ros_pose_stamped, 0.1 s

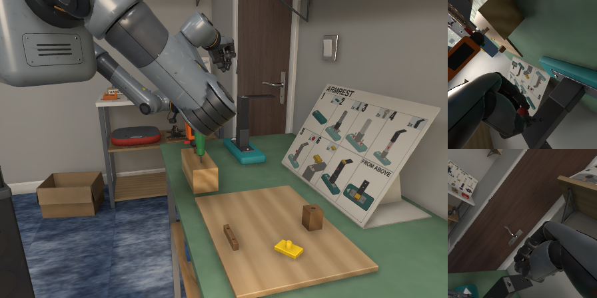R 625 -5 318, 49 14 -86, 82 26 51, 0, tips 17 40 123, 24 52 125, 6 49 124, -13 40 60. L 623 20 156, 85 -53 2, 50 82 26, 11, tips 17 -33 123, 25 -59 125, 6 -62 124, -14 -43 56. Camera -183 -768 400, 69 65 -32, 69 -73 -1
right_pose: {position: {x: 0.6251, y: -0.0055, z: 0.3178}, orientation: {x: 0.571, y: 0.777, z: 0.209, w: 0.161}}
right_gripper: {position: 0.0000}
right_thumb: {thumb_x: 0.0167, thumb_y: 0.0401, thumb_z: 0.1227}
right_index: {index_x: 0.0239, index_y: 0.0519, index_z: 0.1250}
right_middle: {middle_x: 0.0056, middle_y: 0.0493, middle_z: 0.1239}
right_ring: {ring_x: -0.0133, ring_y: 0.0404, ring_z: 0.0603}
left_pose: {position: {x: 0.6230, y: 0.0204, z: 0.1556}, orientation: {x: 0.280, y: 0.643, z: -0.102, w: 0.706}}
left_gripper: {position: 0.0110}
left_thumb: {thumb_x: 0.0173, thumb_y: -0.0331, thumb_z: 0.1227}
left_index: {index_x: 0.0246, index_y: -0.0592, index_z: 0.1246}
left_middle: {middle_x: 0.0056, middle_y: -0.0620, middle_z: 0.1242}
left_ring: {ring_x: -0.0136, ring_y: -0.0431, ring_z: 0.0559}

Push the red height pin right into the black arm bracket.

right_pose: {position: {x: 0.6492, y: -0.0119, z: 0.3025}, orientation: {x: 0.581, y: 0.793, z: 0.144, w: 0.115}}
right_gripper: {position: 0.0005}
right_thumb: {thumb_x: 0.0167, thumb_y: 0.0415, thumb_z: 0.1222}
right_index: {index_x: 0.0238, index_y: 0.0500, index_z: 0.1245}
right_middle: {middle_x: 0.0056, middle_y: 0.0494, middle_z: 0.1244}
right_ring: {ring_x: -0.0132, ring_y: 0.0414, ring_z: 0.0600}
left_pose: {position: {x: 0.6229, y: 0.0205, z: 0.1557}, orientation: {x: 0.279, y: 0.643, z: -0.102, w: 0.706}}
left_gripper: {position: 0.0000}
left_thumb: {thumb_x: 0.0231, thumb_y: -0.0680, thumb_z: 0.1048}
left_index: {index_x: 0.0229, index_y: -0.0393, index_z: 0.1154}
left_middle: {middle_x: 0.0056, middle_y: -0.0423, middle_z: 0.1142}
left_ring: {ring_x: -0.0135, ring_y: -0.0432, ring_z: 0.0558}
